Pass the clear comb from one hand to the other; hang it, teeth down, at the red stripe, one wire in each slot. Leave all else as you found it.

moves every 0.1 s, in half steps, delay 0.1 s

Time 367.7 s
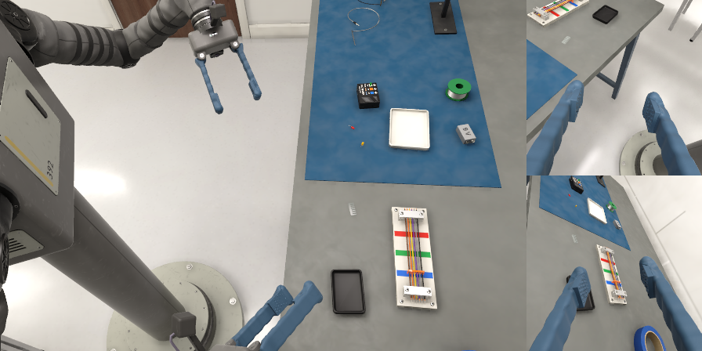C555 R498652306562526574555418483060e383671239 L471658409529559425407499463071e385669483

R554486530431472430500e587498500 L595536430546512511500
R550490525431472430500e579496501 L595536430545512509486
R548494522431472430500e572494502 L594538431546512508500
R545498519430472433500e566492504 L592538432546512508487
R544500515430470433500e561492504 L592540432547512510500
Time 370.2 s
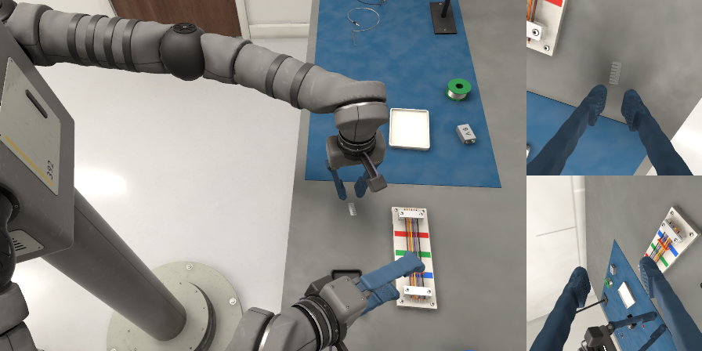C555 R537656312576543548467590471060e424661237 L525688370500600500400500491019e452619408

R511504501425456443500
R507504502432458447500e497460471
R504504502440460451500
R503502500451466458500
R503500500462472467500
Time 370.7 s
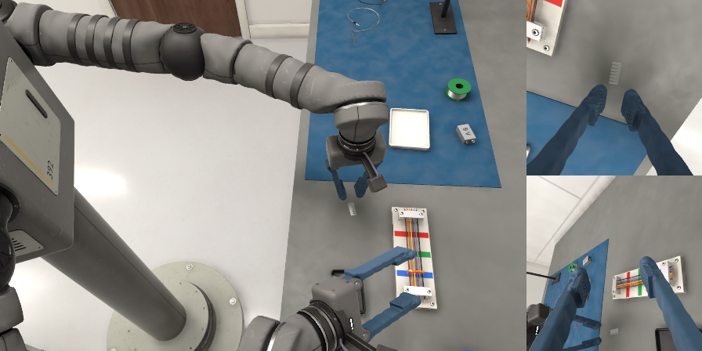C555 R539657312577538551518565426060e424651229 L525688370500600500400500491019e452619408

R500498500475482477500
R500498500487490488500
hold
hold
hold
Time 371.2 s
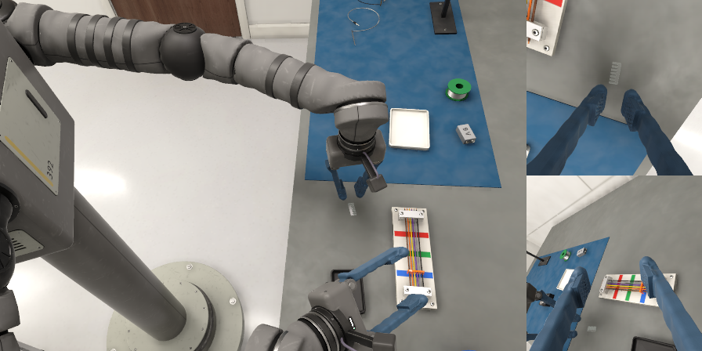C555 R539657312576536554530553421060e423647227 L525688370500600500400500491019e452619408

L502502499
L502510499
L503522500
L503534500
L503540500500502500500
L500536500
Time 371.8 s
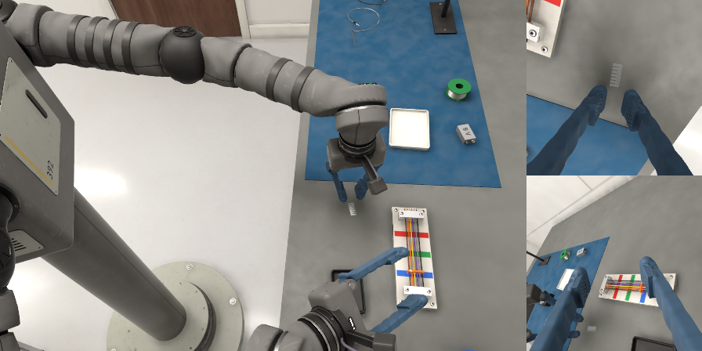C555 R539657312576536554530554421060e423647227 L526691370500600500400500491019e451620406

L501530502
L501522502
L502518499
L500514500
L500510500
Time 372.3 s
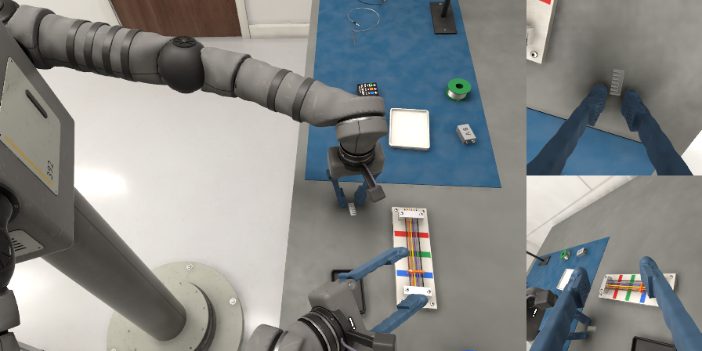C555 R539657312576536554530554421060e423647227 L526697370500600500400500492019e450622403

hold
R500502500
hold
L500506500500500500491
L500506500500500500491
L500506500500500500491
hold
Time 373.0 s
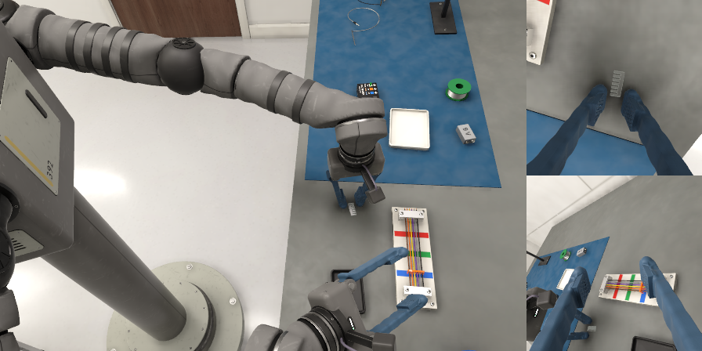C555 R539657312576536554530554421060e423647227 L526697370500600500400500492019e450622403

hold
L500506500500500500496
hold
hold
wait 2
R499498508 L498494501498498501500
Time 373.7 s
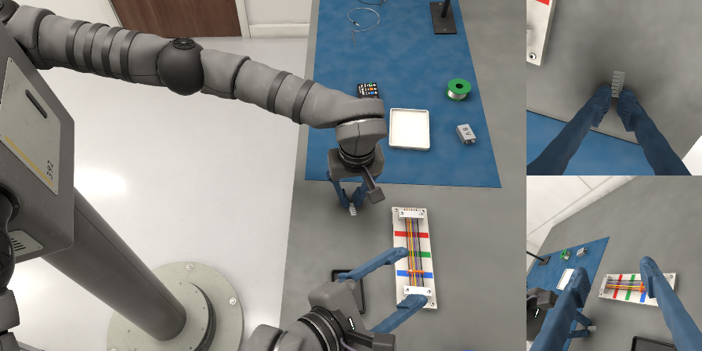C555 R539657312576536554530554421060e423647227 L526697370500600500400500492008e450623403

R496496517500500500494 L498484501496494501500
R492496528 L496476501488486505500
R488494536500500500489 L494474500481476506500
R488492544e513536528 L493474498472466510500
R486492551500500500484 L492474499466458513500
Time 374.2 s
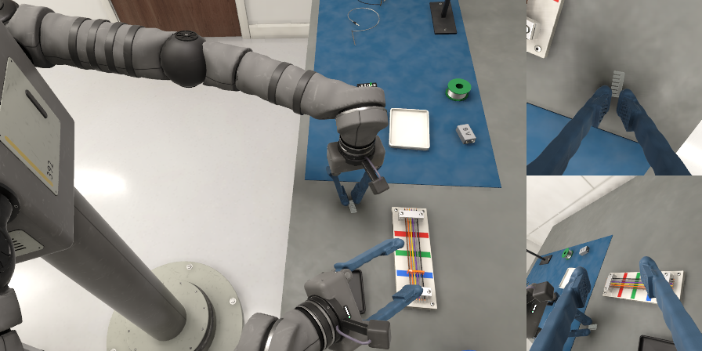C555 R538656316577536554530553421053e424650229 L525694370498600493401497484008e451622407

R484492558 L490474498462452514500
R483492564500500500494 L490472498459448514500
R481492571 L490470495458446515500
R481494576500500500495e529548556 L490468495455446515500
R479496578e529550562 L490468495455446515500
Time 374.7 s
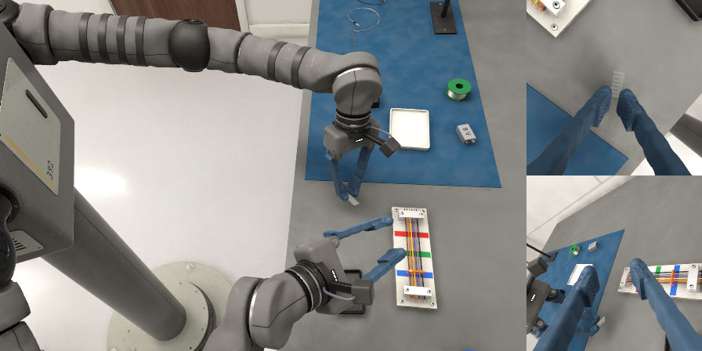C555 R534655329576536554530553421034e429658236 L523688369496594466414479454008e451627424

R481498579500500500494e527550566 L489468496455446515500e464578575
R482500578e527546566 L490468495456448516500e456584563
R482504578500500500495e526544567 L491466492456448516500
R484506577e521542568 L492466494458448515500
R484510574500500500494e517540567 L492466494456446513500
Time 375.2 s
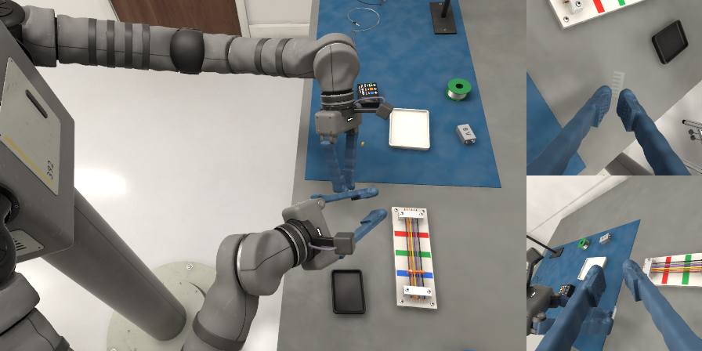C555 R530655347576536554530553421022e436669252 L521681367506577437442451435008e442646441

R487516566e512536561 L492466494458448515500
R489520559e507532554 L494468492459450514500
R493522548e503528547 L495470494463456513500
R495522541 L496474495469462510500
R496522532 L497478497475470508500
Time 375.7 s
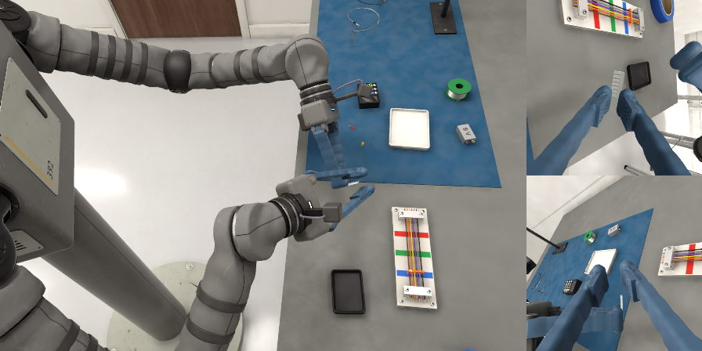C555 R529658358576536553530553421016e437675262 L520675366523561424468431435008e432660444

R498520525 L497482497481478506500
R500518518
R500514513
hold
hold
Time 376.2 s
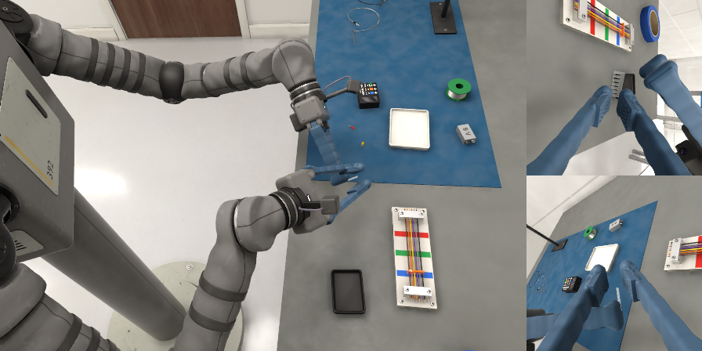C555 R528662362576536553530553421016e437678267 L520672366531554421478423439008e426667443

L500500500
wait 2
R502510509
R504520515500498497500
R505528522
R506526519
R504518515
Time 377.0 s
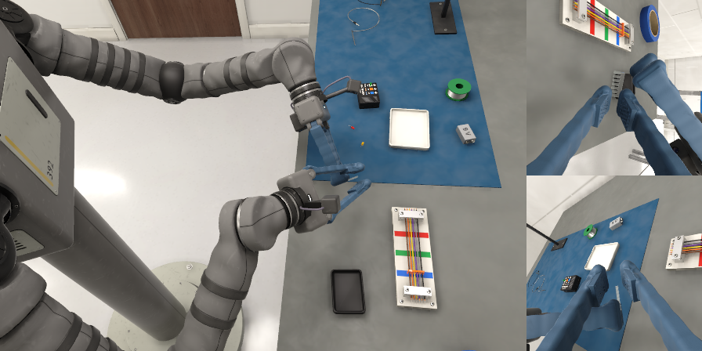C555 R529665365576535554531553421016e436680269 L520672366530554421478423439008e426667443

R504510507
hold
hold
hold
R500500500500500500484
hold
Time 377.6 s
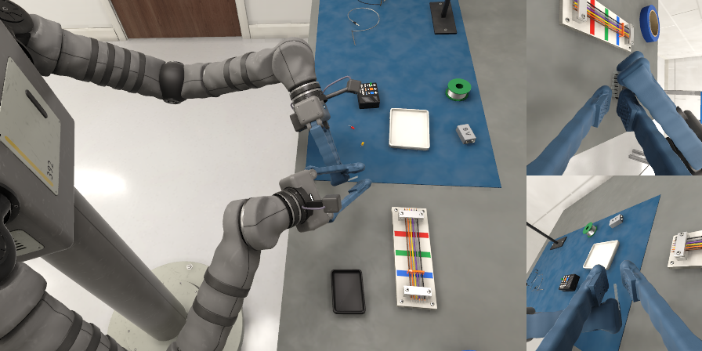C555 R530667366576535554532553421016e436680269 L520672366530554421478423439008e426667443

hold
hold
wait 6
L500500500500500500506
hold
hold
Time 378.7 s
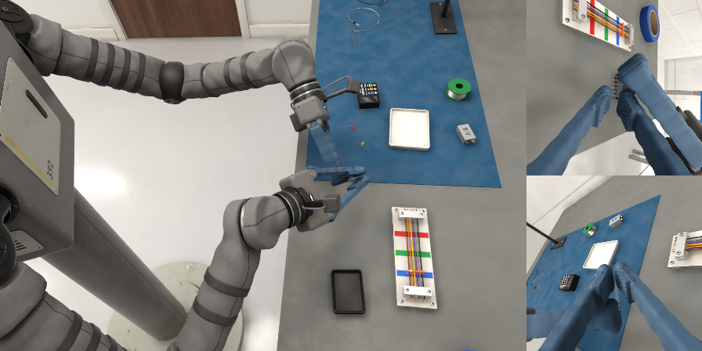C555 R530667366576535554531553421002e436680270 L520672366530554421478423439008e426667443

hold
hold
hold
L497498505
L492494512
R503502497498502501500 L482490525
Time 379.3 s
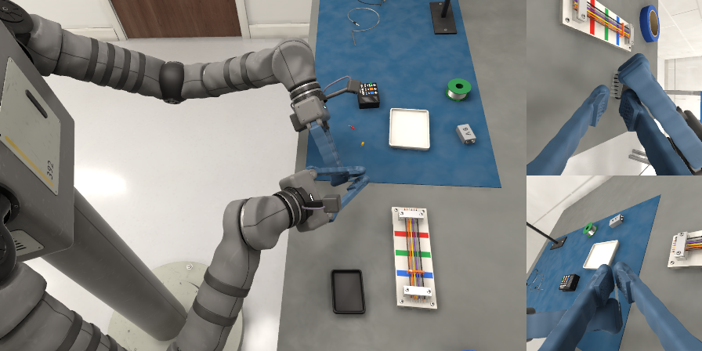C555 R529667366576535554532553421002e436680269 L520672366530554421478423439014e426667443

R510502494497504503500 L474486540
R519504489491506505500 L468484558497496497500
R528506484486508509500 L468486577496490493500
R536510477481510511500e536486524 L470490591494484484536e427544546
R545512473476514515500 L477496603493478477500
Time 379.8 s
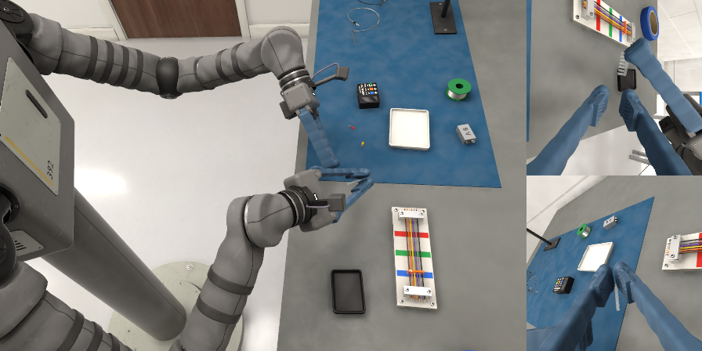C555 R532667365577539551528551419002e438679270 L515670375533553422478423439014e421669451

R554516468472516516500 L484504608491474474500
R560518462469520519500 L492512609491472474500
R563522460464520520500 L497514602491472474500
R563524460463522521500 L502516590493476477500
R563526460463522521500 L504514573494480481500e440534491
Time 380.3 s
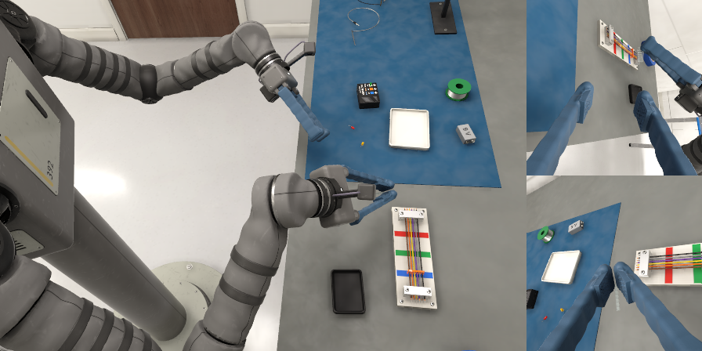C555 R543671358576556533514537408002e449674278 L512670396555541427476424440050e402680457

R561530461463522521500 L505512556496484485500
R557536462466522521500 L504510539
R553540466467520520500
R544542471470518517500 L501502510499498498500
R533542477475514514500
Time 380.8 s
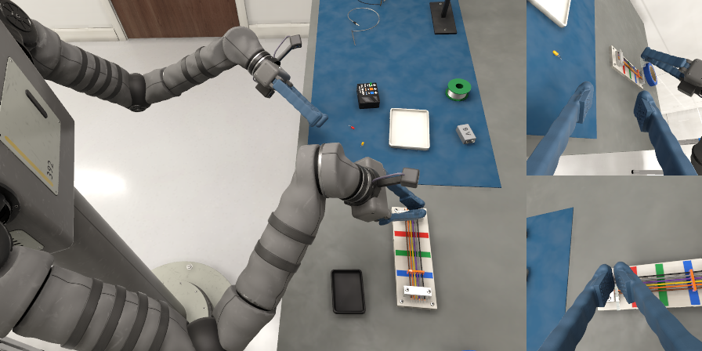C555 R555677350569572506495513401002e460667290 L513672408566533432474425439050e393684456

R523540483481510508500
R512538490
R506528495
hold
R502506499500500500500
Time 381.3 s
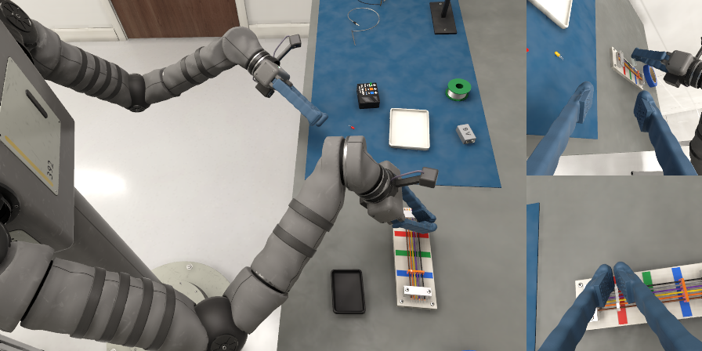C555 R560686346564576492488500401002e463664296 L512672408566532432475424440050e393685456

hold
hold
hold
R498502501500500497500
R498504501500500494500
R498506501499500490500
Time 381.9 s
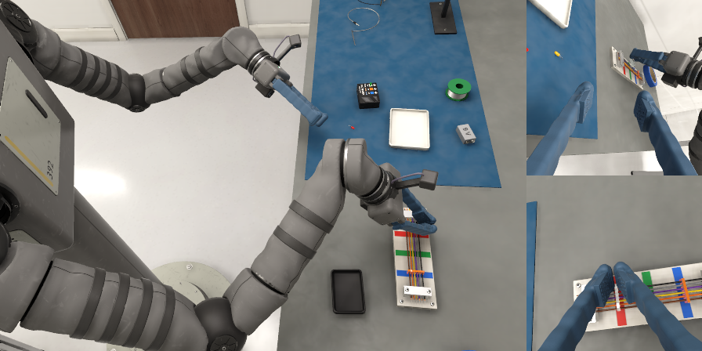C555 R560686346564576492488500401002e463665295 L512672408566532432475424440050e393685456

R498508501497498487500
R498508501497498487500
R497508500
R500504500500500494500
hold
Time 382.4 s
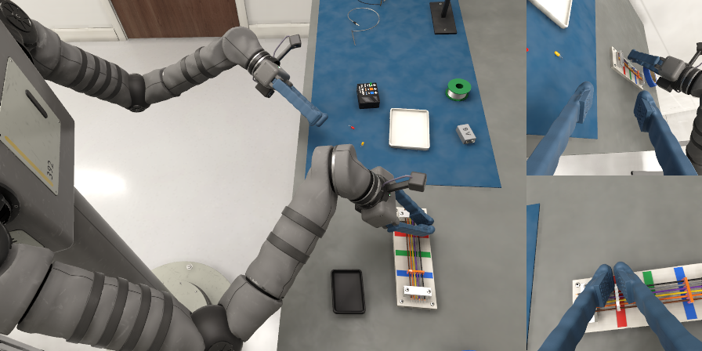C555 R560688347570571491489499401002e461667293 L512672408566532432475424440050e393685456

hold
R500502500
hold
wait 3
R500504500
R500508500
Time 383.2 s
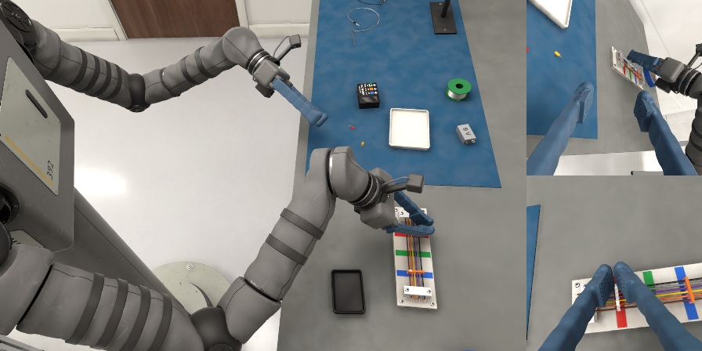C555 R560688347571570492489500401002e461667292 L512672408566532432475424440050e393685456

R499510498
R499510498
R500510500
hold
hold
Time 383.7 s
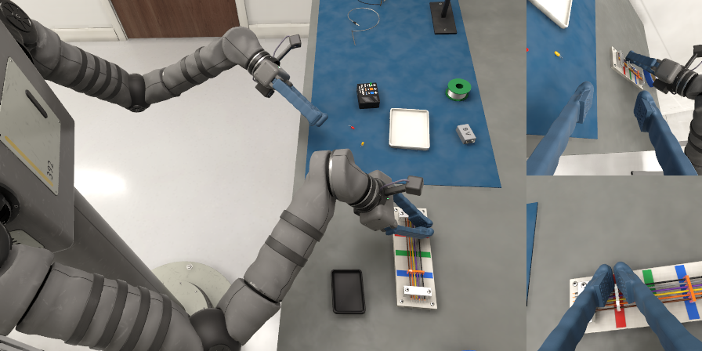C555 R560690346571570491489500401002e460667292 L512672408566532432475424440050e393685456

hold
hold
R500500500500500500510
R500500500500500500507
hold
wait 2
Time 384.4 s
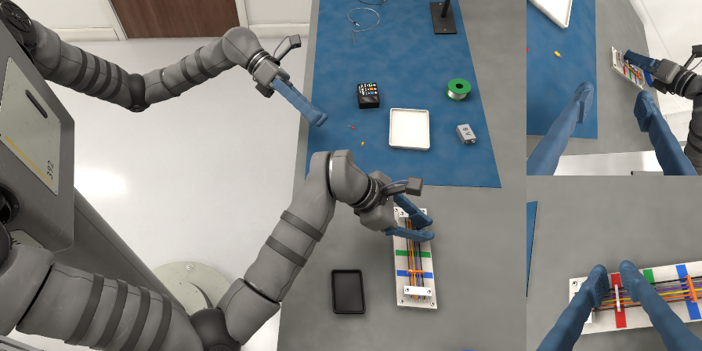C555 R560690346571570491489500401015e460667292 L512672408566532432475424440050e393685456

hold
R499494498
R499482498
R496464495500498500500
R491444489500496497500e502498496
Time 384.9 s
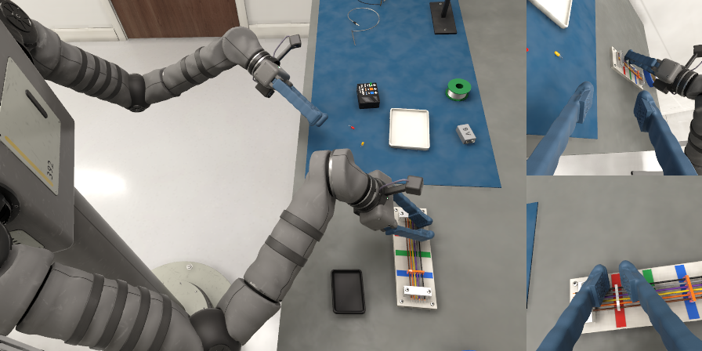C555 R560689346571570492489500401013e460667292 L512672408566532432475424440050e393685456

R479428478499494496500
R462418464500490494500
R450420450499486493537
R444430443501486492500
R446446446499488493500
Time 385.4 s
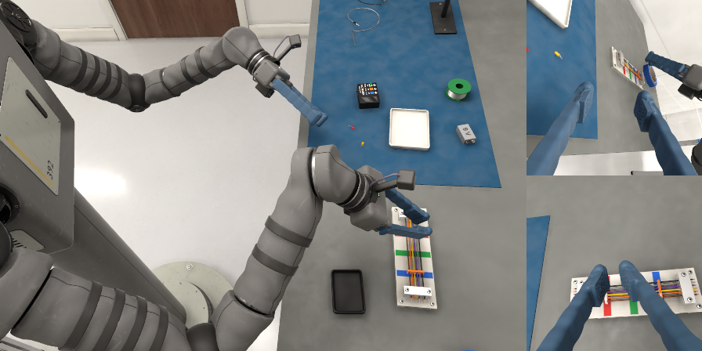C555 R553674340574567496495500400013e459667286 L512672408566532432475424440050e393685456

R454464455500490494500
R467478467
R482490481
hold
hold
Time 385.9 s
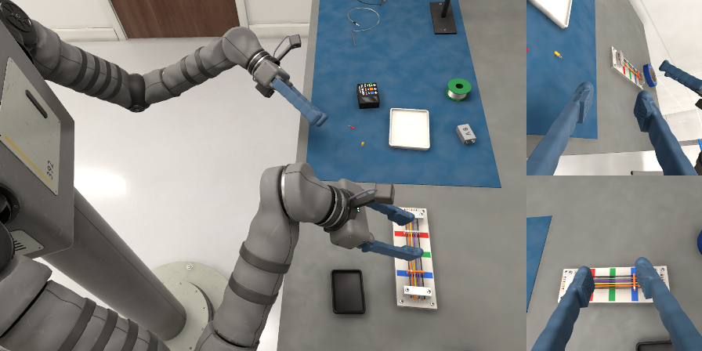C555 R546668333576565501501500400050e454668274 L512672408566532432475424440050e393685456

hold
hold
hold
hold
hold
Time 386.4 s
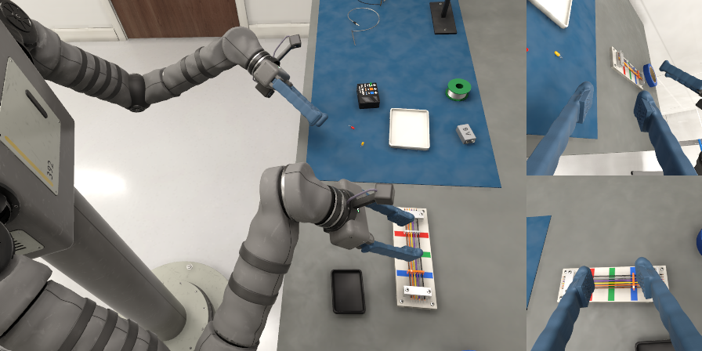C555 R546668333576565501501500400050e454668274 L512672408566532432475424440050e393685456

hold
hold
hold
hold
hold
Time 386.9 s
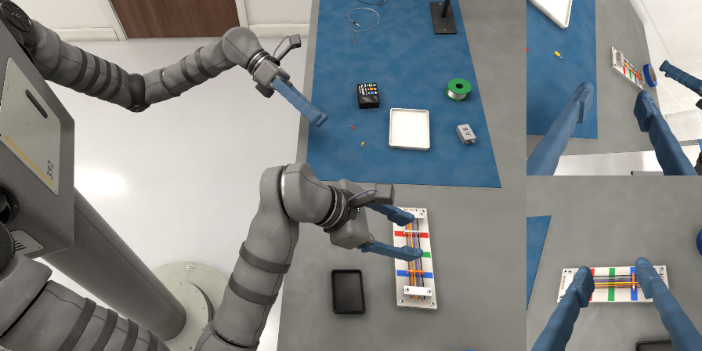C555 R546668333576565501501500400050e454668274 L512672408566532432475424440050e393685456

done
